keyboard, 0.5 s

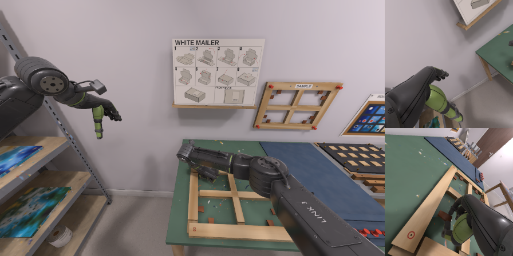R 86 568 406, 3 100 2, 100 -3 -3, 9, tips 18 30 107, 18 63 108, 6 45 63, -10 43 56, -21 41 51. L -306 253 404, 0 100 1, -5 1 -100, 96, tips 15 12 123, 21 -106 124, 4 -106 125, -13 -107 122, -28 -104 102. Base. Camera 590, 0 54 84, 100 0 0

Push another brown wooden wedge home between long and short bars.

R> d2 s1 x9 thumb -1 1 0 index 1 -1 -1
